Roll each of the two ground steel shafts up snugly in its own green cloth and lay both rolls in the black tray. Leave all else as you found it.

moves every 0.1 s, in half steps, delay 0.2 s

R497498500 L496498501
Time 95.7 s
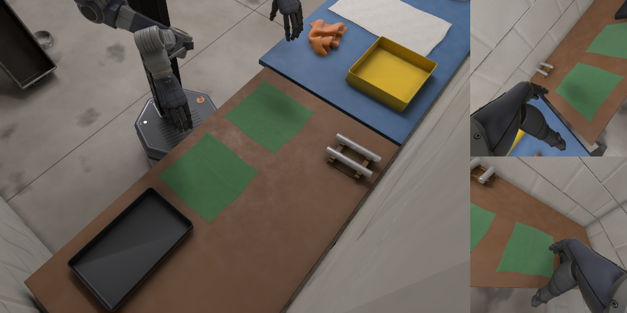C560 R457720416500600500548500412096t515488623i521606624m504606625r487607622l472604602e446718495 L539704498500600500452500588096t515512623i521394624m504394625r487393622l472396602e544697583

hold
R494492497497502497500
R492482491493504495500e494504487
R488470484490504492500e489508475
R484462479488506489500e485510468
R483452475485508489500e482510462
R482444474481508488500e477512456
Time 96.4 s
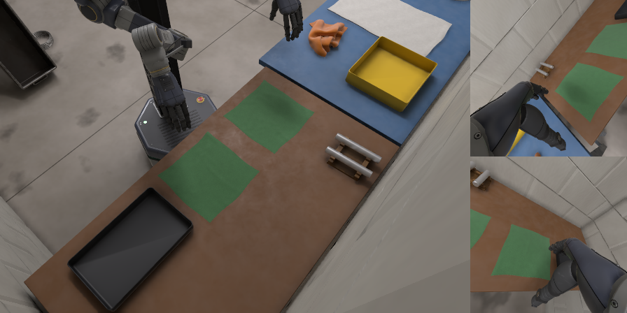C560 R456716414503600496546495411096t515488623i521606624m504606625r487607622l472604602e445719493 L539704498500600500452500588096t515512623i521394624m504394625r487393622l472396602e544697583

R480438475478508485500e470518452 L499498501
R481434479478506485500e465516446
R484434485477504486500e458516444
R488438492476500489500e451518442
R493446498478498490500e442520442
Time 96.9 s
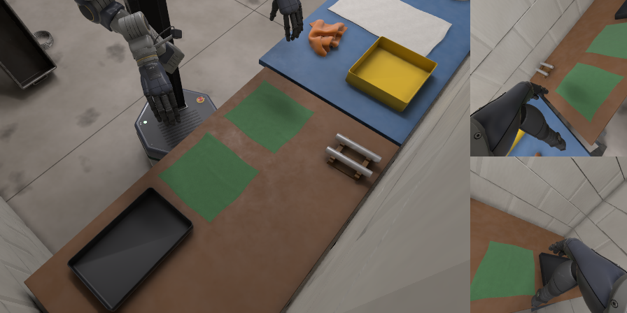C560 R452698406515596474537471412096t515488623i521606624m504606625r487607622l472604602e435724477 L539704498500600500452500588096t515512623i521394624m504394625r487393622l472396602e544697583

R498456507479494492500e436520444
R503470516482490495500e432520448
R507490520487488501500e426520451
R511508525493488504500e422518455
R514528530497486506500e420518462
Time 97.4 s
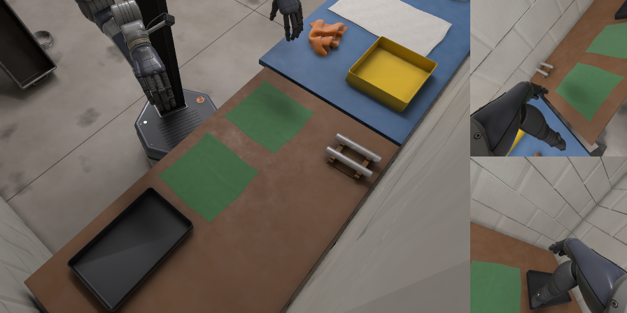C560 R452686407522588457538452421096t515488623i521606624m504606625r487607622l472604602e417729462 L539704498500600500452500588096t515512623i521394624m504394625r487393622l472396602e544697583

R512546535502484509500e418516469
R508562536508484512500e419514476
R502576538515484514500e422512482
R498586540519486515500e423514486
R492588542522488515500e427510491
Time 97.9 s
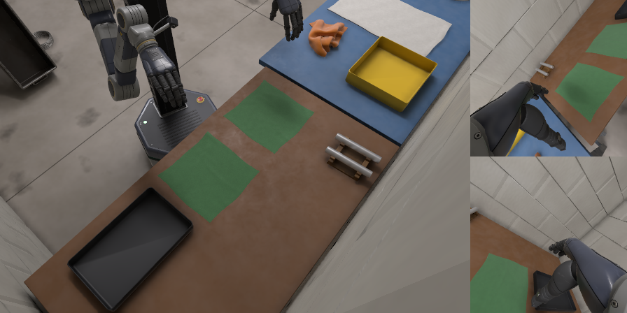C560 R456699416519590461553457427096t515488623i521606624m504606625r487607622l472604602e395733454 L539704498500600500452500588096t515512623i521394624m504394625r487393622l472396602e544697583

R485588543523490514500e436510498
R479584543523492514500e442508501
R478578541523494514500e448506502
R478570539524496511500e455504503
R480558537521496511500e463504504
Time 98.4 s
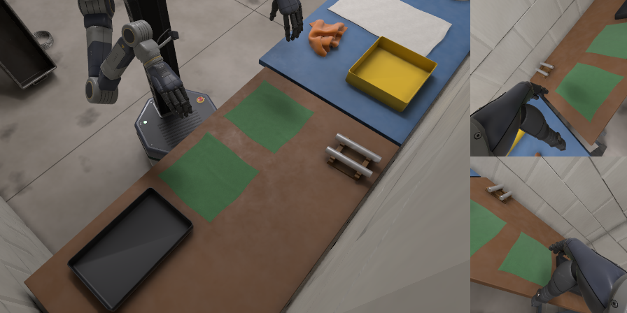C560 R453721427510597480564478426096t515488623i521606624m504606625r487607622l472604602e380735453 L539704498500600500452500588096t515512623i521394624m504394625r487393622l472396602e544697583

R481544530517498509500e471502504
R485532522514498506500e480502505
R489520515508500503500e487502504
R494508508504500502500e493500501
hold
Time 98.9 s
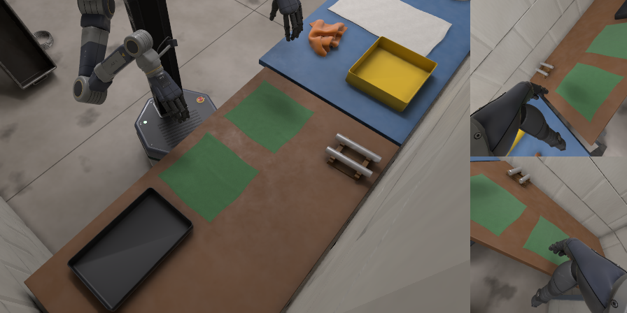C560 R448737437501600499567499426096t515488623i521606624m504606625r487607622l472604602e370737455 L539704498500600500452500588096t515512623i521394624m504394625r487393622l472396602e544697583

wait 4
R496498501
hold
R497498503
hold
hold
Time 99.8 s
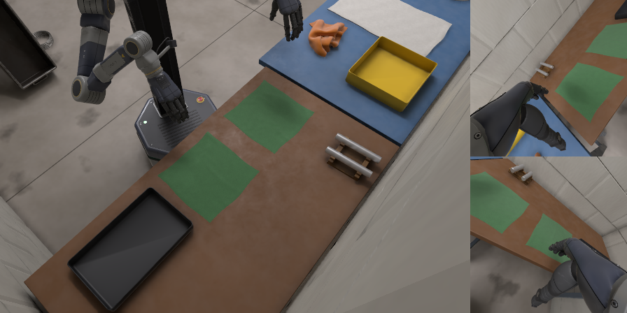C560 R447738438500600500567500426096t515488623i521606624m504606625r487607622l472604602e369736455 L539704498500600500452500588096t515512623i521394624m504394625r487393622l472396602e544697583

hold
B504499498
B512498494
B521498490
B529497486
B536495483
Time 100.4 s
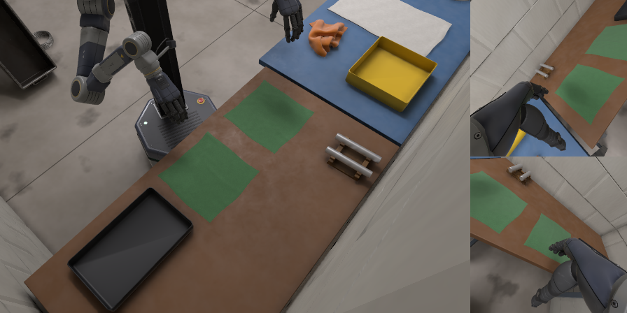C560 R447737433500600500566499425096t515488623i521606624m504606625r487607622l472604602e369736451 L540703492500600500454500589096t515512623i521394624m504394625r487393622l472396602e546697576

B542494480
B547493477
B552492475
B554492474
B555492474
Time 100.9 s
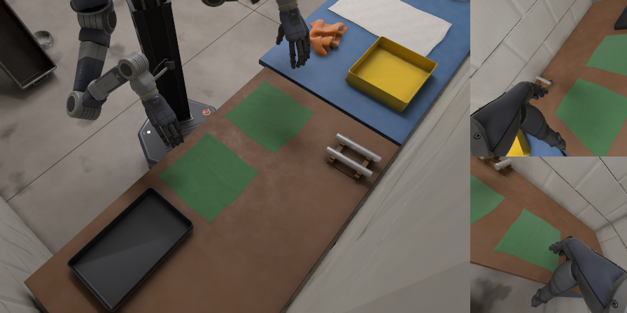C560 R445738407500600500560500420096t515488623i521606624m504606625r487607622l472604602e369736432 L542704458500600500461500592096t515512623i521394624m504394625r487393622l472396602e555697542

B556492473
B555492474
B552492475
B548493477
B543494479
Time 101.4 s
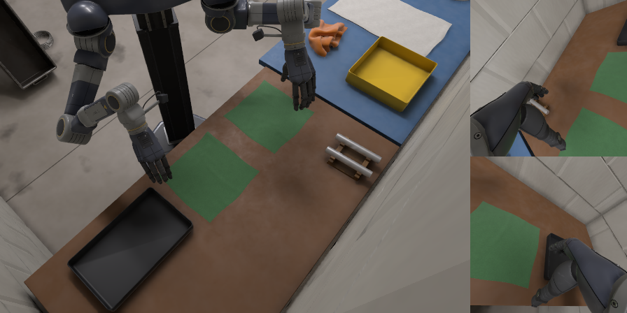C560 R439738375500600500551500414096t515488623i521606624m504606625r487607622l472604602e366736408 L541704416500600500471500596096t515512623i521394624m504394625r487393622l472396602e562697499

B537495482
B530496485
B523497489
B515498493
hold
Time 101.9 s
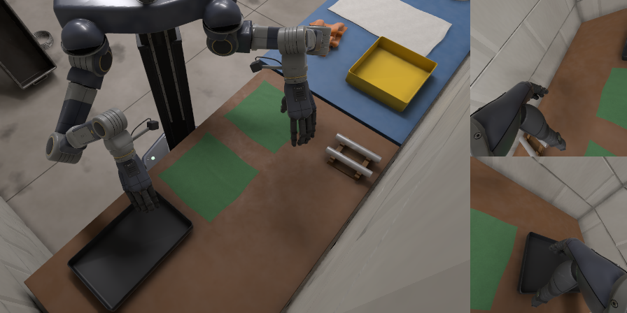C560 R434738357500600500546500411096t515488623i521606624m504606625r487607622l472604602e363736395 L538704391500600500477500597096t515512623i521394624m504394625r487393622l472396602e565697475

R498498504
hold
hold
hold
hold
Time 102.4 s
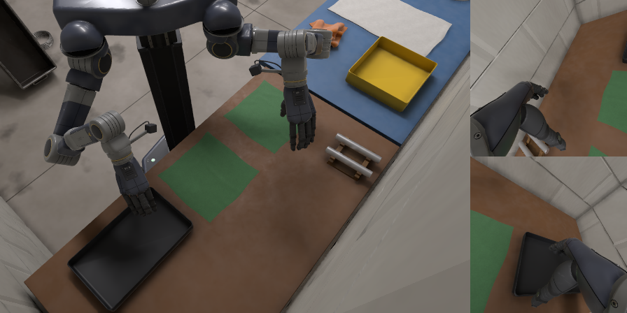C560 R433737355500600500545500411096t515488623i521606624m504606625r487607622l472604602e363736392 L538703389500600500477500597096t515512623i521394624m504394625r487393622l472396602e565697470

hold
hold
hold
hold
R493500501t500503501i500497501m500497500r500497500l500498501 L515512502500510500500t500497501i500503501m500503500r500503500l500502501
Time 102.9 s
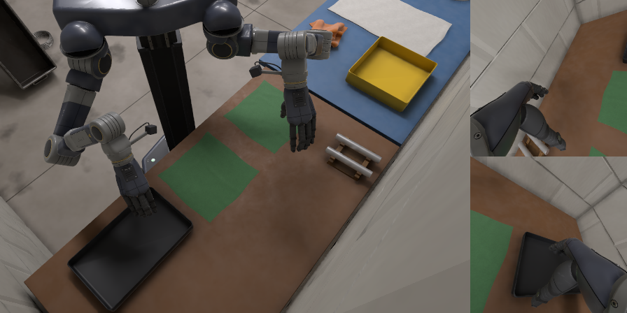C560 R433738355500600500545500411096t515488623i521606624m504606625r487607622l472604602e363736392 L538704388500600500478500597096t515512623i521394624m504394625r487393622l472396602e565697469

R490500501t500511501i500489501m500488500r500488500l500491504 L535528506500522500500t500489501i500511501m500512500r500512500l500509504
Rt500512501i500489501m500488500r500488500 L556542511500534500500t500488501i500511501m500512500r500512500l500508504
Rt500512500i500489500m500488500r500489500 L572552514500542500500t500488500i500511500m500512500r500512500
Rt500511500i500489500m500488500r500488500l501493503 L579558512500546500500t500489500i500511500m500512500r500512500l501508503
Rt500512500i500489500m500488500r500488500l501486503 L577560511499548499500t500488500i500511500m500512500r500512500l501513503e489540515
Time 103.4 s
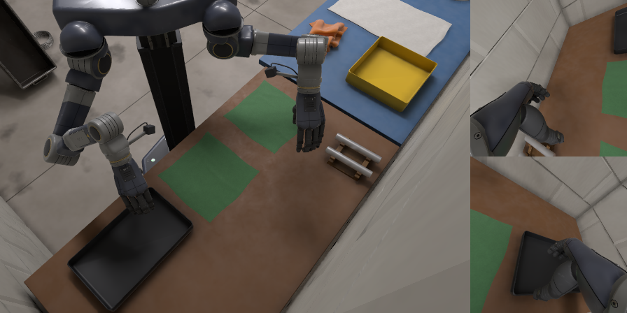C560 R432738355500600500545500411080t515499625i521594626m504595625r488595622l472596606e362737393 L547711390500600501497499600080t515501625i521406626m504405625r488405622l472403606e564705474

Rt500513500i500489500m500488500r500488500 L576558512499548499500t500489500i500511500m500511500r500511500
Rt500505500i500494500m500493500r500494500 L576556512499546499500t500495500i500501500m500501500r500504500
Rt500507499i500496499m500498499r500495500l500495500 L576558512499546499500t501485498i500506499m500503499r500503500l500504500
Rt500501500i500497500m500497500r500497500 L572554511499548499500t500501500i500501500m500501500
Rt500503500i500496500m500497500r500497500l500497500 L556542509499544499500t500490498i500509499m500506499
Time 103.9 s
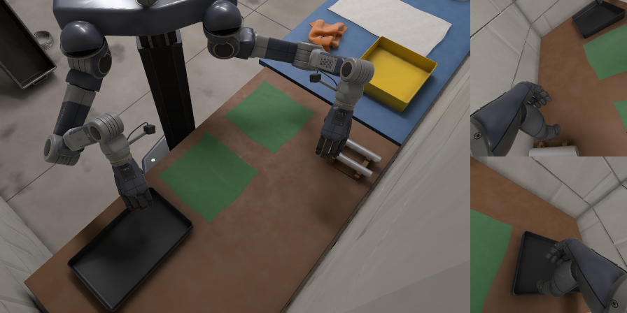C560 R432738355500600500545500411049t515515624i521579626m504578625r488579622l473582609e362737393 L570728392499600500541500591052t515486624i521419626m504419625r488420622l473417609e561716477

Rt500508499i500495500 L545532508499538499500t499504500i500501500m500502500
Rt501522496i500488498m500494499l500499500 L555538510500524497500i500499500e504478472
Rt500503500i500498500m500498500 L566546510e504480475
Rt500492501i500504500m500501500 L559540511e503486476
Ri500506501 L542530508e500490479
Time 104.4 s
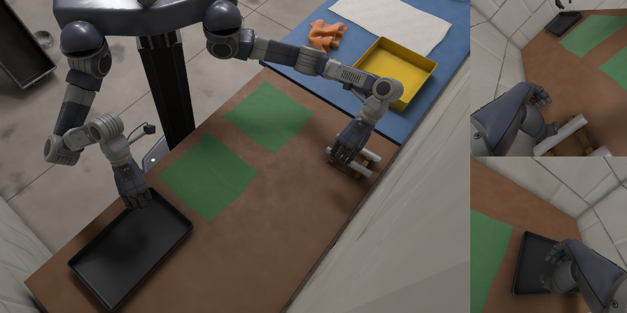C560 R432738355500600500545500411025t516530622i521568624m504573625r488576622l473578609e362737393 L587740395499600500568500573045t515483624i521423625m504423625r488421622l473420609e562713468

Rt500494501 L522514504
R496500501
hold
hold
hold
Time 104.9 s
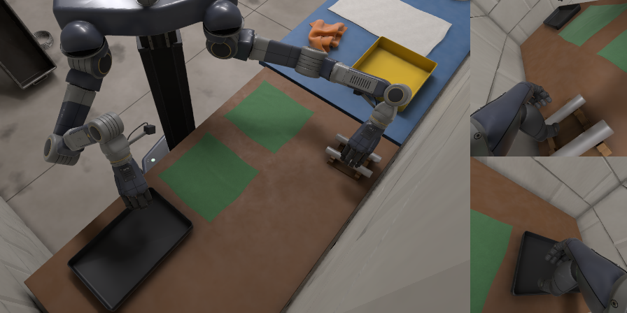C560 R432738355500600500545500411041t515519625i521574625m504575625r488576622l473578609e362737393 L595746396500600500568500573046t515484624i521422625m504423625r488421622l473420609e563711464

hold
hold
L494496503
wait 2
L499498501
hold
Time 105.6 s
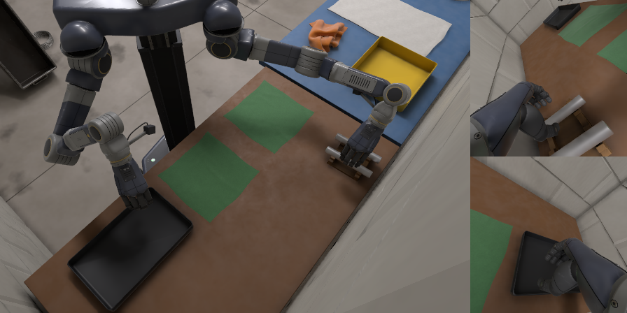C560 R432738355500600500545500411041t515519625i521574625m504575625r488576622l473578609e362737393 L595746396500600500568500574046t515484624i521422625m504423625r488421622l473420609e563711465

L499502501
L500510500
L501520499
L501528499
L500532500
L499532501500500500500
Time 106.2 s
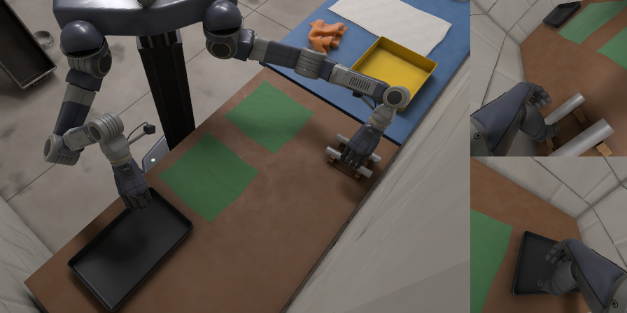C560 R432738355500600500545500411041t515519625i521574625m504575625r488576622l473578609e362737393 L595750396500600500568500574046t515484624i521422625m504423625r488421622l473420609e562712464

L497528500
L497520500
L497512503
hold
hold
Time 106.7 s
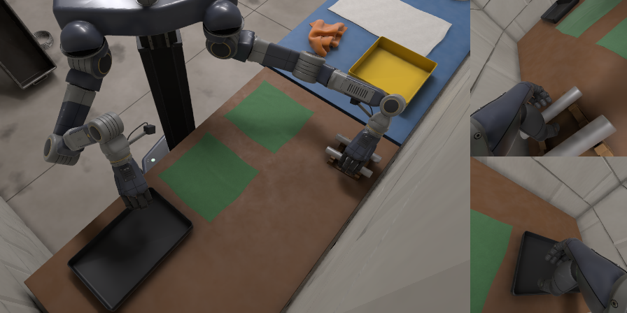C560 R432738355500600500545500411041t515519625i521574625m504575625r488576622l473578609e362737393 L596758395500600500568500573046t515484624i521422625m504423625r488421622l473420609e561716463

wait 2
Lt500497500i500504500m500503500r500504500l500504500
Lt500496500i500505500m500504500r500505500
Li500505500m500504500r500505500l500504500
Lt500496500i500505500m500504500r500505500l500505500
Li500505500m500504500r500505500
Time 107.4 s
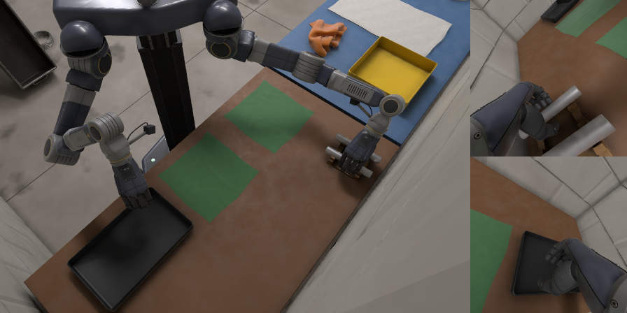C560 R432738355500600500545500411041t515519625i521574625m504575625r488576622l473578609e362737393 L596758395500600500568500573040t515481624i521426625m504426625r488425622l473423609e561716463

Lt500497500i500505500m500504500r500505500l500505500
Lt500497500i500505500m500504500r500505500l500505500
Li500505500m500504500r500505500l500505500
Lt500497500i500502500m500504500r500505500l500505500
Lt500497501i500499500m500504501r500505500l500505500
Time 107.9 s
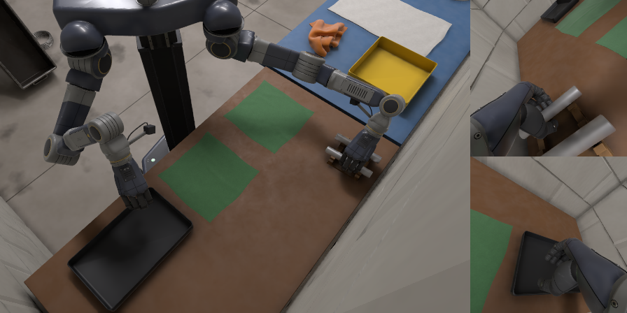C560 R432738355500600500545500411041t515519625i521574625m504575625r488576622l473578609e362737393 L596758395500600500568500573028t515476624i521433625m504432625r488433622l473431609e561716463

Lt500497501i500499500m500504501r500505500l500505500
Lt500496500m500505500r500505500l500505500
Lt500499500m500506500r500500499l500505500
Lt500493498i500503499m500502499r500502499l500502500
Lt501482495i500509498m500504498r500503499
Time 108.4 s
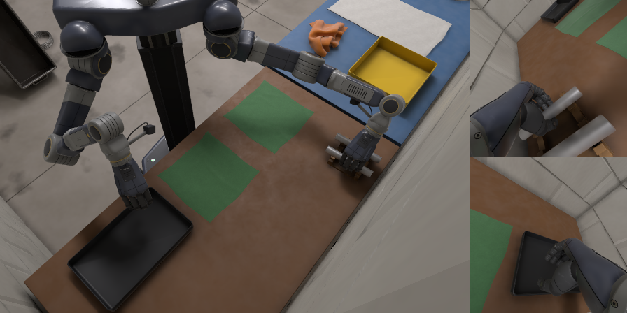C560 R432738355500600500545500411041t515519625i521574625m504575625r488576622l473578609e362737393 L596758395500600500568500573022t515474625i521433626m504438626r487439622l472440609e561716463

L499498501t503473491i500513496m500506496
Lt503471490i499513496m500509496r501505498
L497490500i499514496
L496482501m501510496
L497462503i500514495
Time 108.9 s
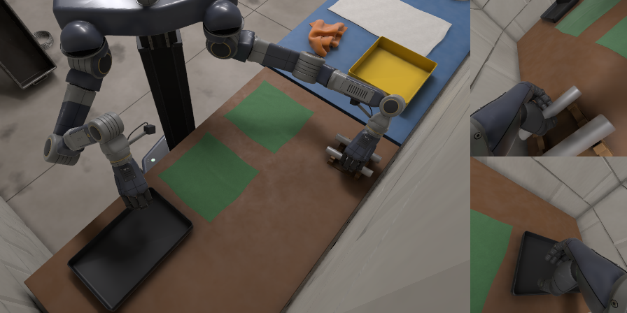C560 R432738355500600500545500411041t515519625i521574625m504575625r488576622l473578609e362737393 L596758395500600500568500573018t515470624i521436625m504438626r488439622l472440609e561716463

L494442500r500504499
L479430495e508474503
L461436487e505484509
L435460475e498510510
L411484464500498500500t500472489m500509496r500504499e492530510
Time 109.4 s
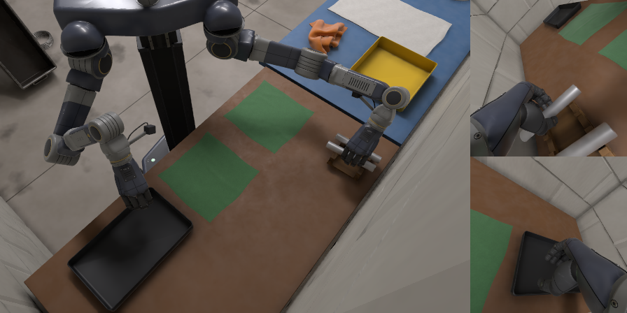C560 R432738355500600500545500411041t515519625i521574625m504575625r488576622l473578609e362737393 L592745394500600500568500573018t517470625i521436625m505439625r487440622l472440609e562712465

L404494463500492500500e488538511
L407496466500484500500e487538509
L406496464499480501500e487536506
L401496462499478501500e489530502
L400496461500476500500e489524494
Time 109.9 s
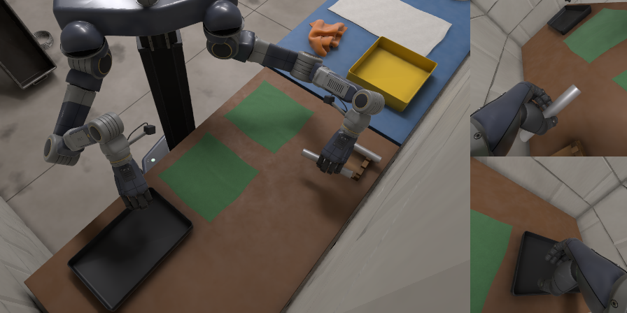C560 R432738355500600500545500411041t515519625i521574625m504575625r488576622l473578609e362737393 L567744383500600500560500580018t516470625i521436625m504439625r487440622l472440609e559722468

L400496461500476500500e489520485
L399496459499478501500e491516478
L400496461499478501500t499473489i499514495r501505498e493510471
L400496461500476500500e493504463
L400496461500476500500e492500453
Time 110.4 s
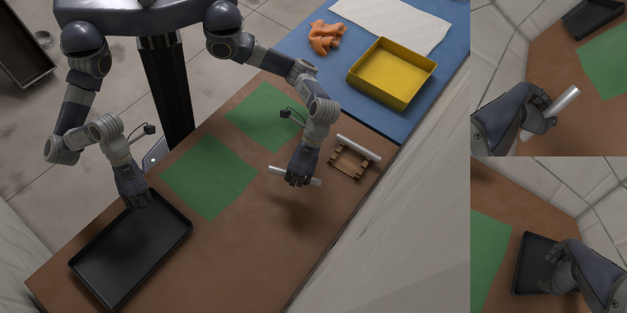C560 R432738355500600500545500411041t515519625i521574625m504575625r488576622l473578609e362737393 L540745372500600500541500591017t516470624i521436625m504439625r487440622l472440609e557727464

L400496461500476500500e490498444
L400496461499476499500e486494437
L400496461499476499500e482490430
L401496462499476501500e476488422
L401496462500476500500e467488416
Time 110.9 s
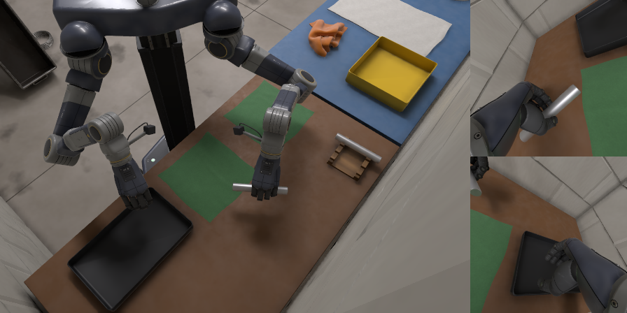C560 R432738355500600500545500411041t515519625i521574625m504575625r488576622l473578609e362737393 L512745360500600500519500598017t516470624i521436625m504439625r487440622l472440609e553726448

L403496461500476500500e458484411
L402498460500476500500e449482411
L404498463499478499500t498473489r501504499e443482416
L422496471499482499500e448482434
L446494482499486501500
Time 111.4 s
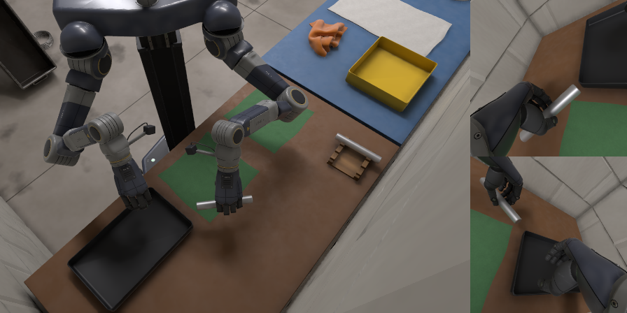C560 R432738355500600500545500411041t515519625i521574625m504575625r488576622l473578609e362737393 L488746350500600501499499600017t516470624i521436625m504439625r488440622l472440609e544723429

L474494492
L493494501500498500500
hold
hold
hold
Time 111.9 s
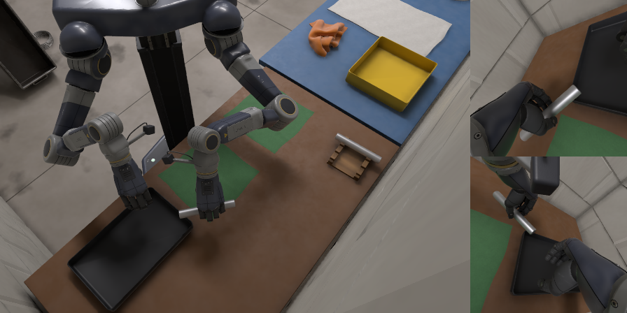C560 R432738355500600500545500411041t515519625i521574625m504575625r488576622l473578609e362737393 L478746346500600500490500599018t515470624i521436625m504438625r488440622l472440609e535720418

hold
L501496501
L503496503
hold
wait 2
Lr500506498 B498500503
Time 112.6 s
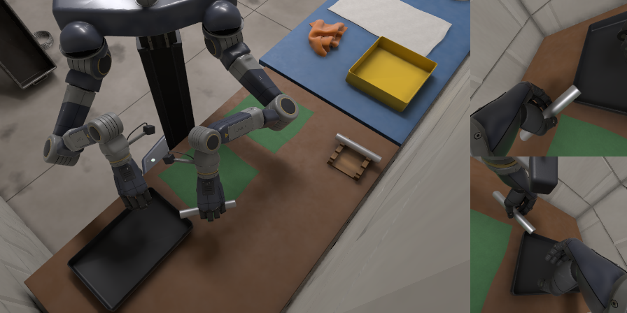C560 R432738355500600500545500411041t515519625i521574625m504575625r488576622l473578609e362737393 L478746346500600500490500600018t515470624i521436625m504438625r488440622l472440609e535720418

B492502512
B484503525
B476504538
B468505549
B462507558
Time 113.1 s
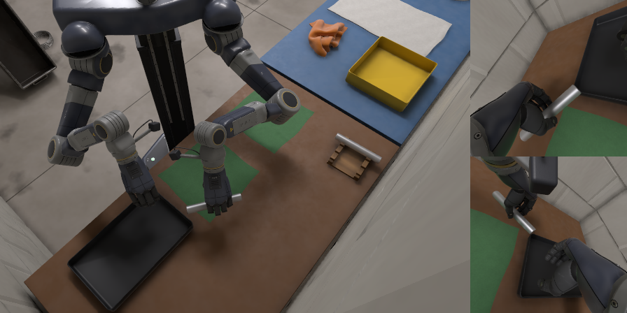C560 R440738361500600500552500414041t515519625i521574625m504575625r488576622l473578609e368737394 L487747356500600501483499599018t515470624i521436625m504438625r487440622l472440609e539720432

B458507565
B455507571
B453507574
Lt498473489 B453507573
B454506571
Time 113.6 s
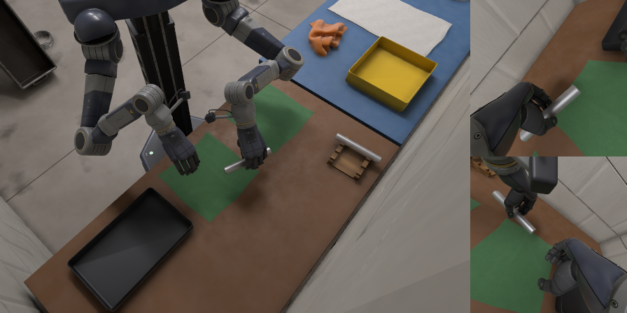C560 R467738391500600500572500430041t515519625i521574625m504575625r488576622l473578609e389737404 L514746398500600500459500591018t515470624i521436625m504438625r487440622l472440609e544720484

B457506566
B462506559
B468505550
B475504540
B482503528
